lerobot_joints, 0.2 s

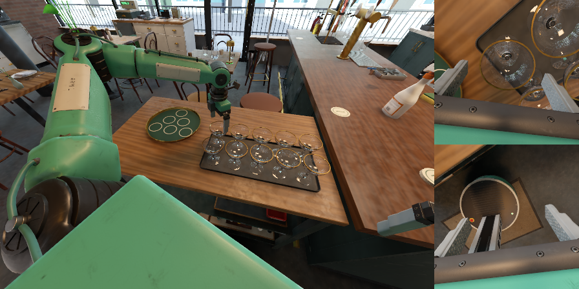R joints 113 60 -80 140 -61 100 -96, 349 -223 281, 0 -1 -100, 0 -100 1, 110. L joints 117 54 -121 106 102 -77 17, 583 320 146, 1 -1 -100, -50 -87 0, 110. Torso joints 621. Base. Camera 144 50 564, 56 36 -74, 53 -85 -1
{"right_j1.pos": 112.7, "right_j2.pos": 60.3, "right_j3.pos": -79.6, "right_j4.pos": 140.3, "right_j5.pos": -60.5, "right_j6.pos": 99.7, "right_j7.pos": -96.4, "right_grip.pos": 100, "left_j1.pos": 117.3, "left_j2.pos": 54.2, "left_j3.pos": -121.1, "left_j4.pos": 106.2, "left_j5.pos": 101.8, "left_j6.pos": -76.9, "left_j7.pos": 16.9, "left_grip.pos": 100, "t1.pos": 621.4, "forward.pos": 0.0, "left.pos": 0.0, "turn_left.pos": 0.0}

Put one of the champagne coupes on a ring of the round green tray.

{"right_j1.pos": 112.7, "right_j2.pos": 60.3, "right_j3.pos": -79.6, "right_j4.pos": 140.3, "right_j5.pos": -60.6, "right_j6.pos": 99.7, "right_j7.pos": -96.4, "right_grip.pos": 100, "left_j1.pos": 117.0, "left_j2.pos": 54.2, "left_j3.pos": -121.1, "left_j4.pos": 106.3, "left_j5.pos": 101.6, "left_j6.pos": -76.6, "left_j7.pos": 16.9, "left_grip.pos": 100, "t1.pos": 621.4, "forward.pos": -0.1, "left.pos": 0.0, "turn_left.pos": 0.0}
